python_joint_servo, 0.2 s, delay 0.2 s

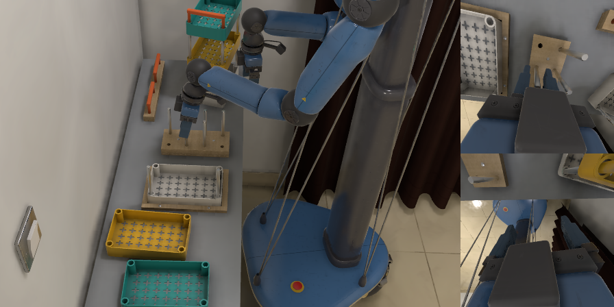R joints -2 -33 134 0 -101 2, 230 -210 161, 0 0 -100, 0 -100 0, 94. L joints -42 13 78 -6 -82 32, 450 -85 95, 20 -4 -98, -17 -99 0, 30. Torso joints 781. Base. Camera 532 1216 1264, -12 -71 -70, -99 14 3
right.servo_j([-0.037, -0.584, 2.341, 0.000, -1.757, 0.037])
right.gripper.move(0.094)
left.servo_j([-0.733, 0.231, 1.370, -0.109, -1.427, 0.566])
left.gripper.move(0.030)
torso.move(0.781)
base.move(0.000, 0.000, 0.000)

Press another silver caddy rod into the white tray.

left.gripper.move(0.000)
